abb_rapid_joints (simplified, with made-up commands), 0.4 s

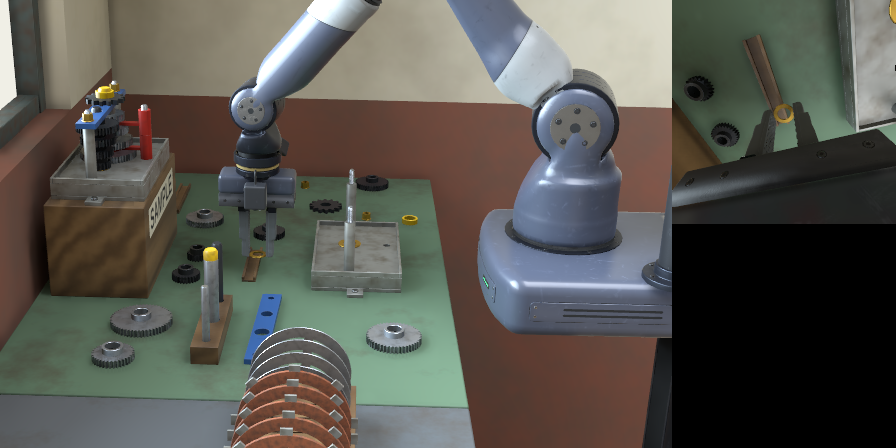R joints 10 48 91 0 40 81, 502 -76 44, 0 0 -100, -100 1 0, 25. Torso joints 575. Camera 368 1437 669, 1 -93 -36, -100 -2 2
MoveAbsJ [9.7,48.5,91.4,-0.3,39.8,81.2], v10, fine, tool0;
g_MoveTo 24.9;
Set_torso [574.8];

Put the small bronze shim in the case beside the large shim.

MoveAbsJ [13.2,37.5,107.3,-0.3,34.9,77.7], v300, fine, tool0;
g_MoveTo 20.1;
